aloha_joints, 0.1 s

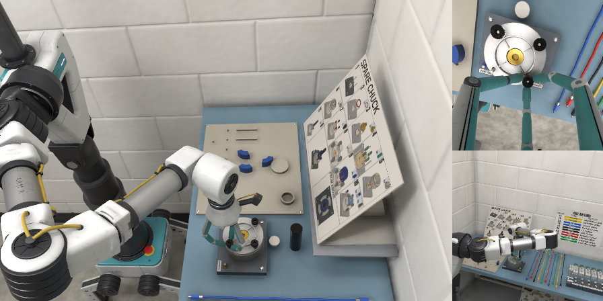R joints 108 64 -119 124 89 -75 162, 481 -303 85, 0 1 -100, -25 -97 -1, 18, tips 0 -15 199, 13 10 199, -14 6 200. Torso joints 410. Base. Camera 591 -821 1073, -10 64 -76, 99 5 -9
[1.882, 1.122, -2.078, 2.159, 1.546, -1.301, 2.830, 0.10, 0.000, -0.015, 0.199, 0.013, 0.010, 0.199, -0.014, 0.006, 0.200, 0.410, 0.000, 0.000, 0.000]

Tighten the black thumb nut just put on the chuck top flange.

[1.883, 1.125, -2.079, 2.163, 1.539, -1.301, 2.249, 0.12, 0.000, -0.017, 0.200, 0.014, 0.010, 0.199, -0.015, 0.007, 0.200, 0.410, 0.000, 0.000, 0.000]
